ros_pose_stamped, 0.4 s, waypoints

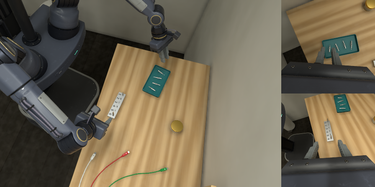R 495 -231 130, 2 71 -71, 100 -3 0, 58. L 608 171 113, 42 -11 -90, -27 -96 -1, 19. Camera 685 -513 988, -10 46 -88, 90 42 12
right_pose: {position: {x: 0.4954, y: -0.2312, z: 0.1296}, orientation: {x: -0.665, y: -0.641, z: -0.275, w: 0.268}}
right_gripper: {position: 0.0580}
left_pose: {position: {x: 0.6085, y: 0.1711, z: 0.1133}, orientation: {x: 0.965, y: -0.133, z: 0.223, w: 0.026}}
left_gripper: {position: 0.0191}

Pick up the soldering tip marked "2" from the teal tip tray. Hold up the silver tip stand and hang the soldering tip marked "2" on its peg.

right_pose: {position: {x: 0.5159, y: -0.2055, z: 0.0744}, orientation: {x: -0.642, y: -0.689, z: -0.230, w: 0.245}}
left_pose: {position: {x: 0.6239, y: 0.1665, z: 0.0512}, orientation: {x: 0.971, y: -0.125, z: 0.205, w: 0.025}}
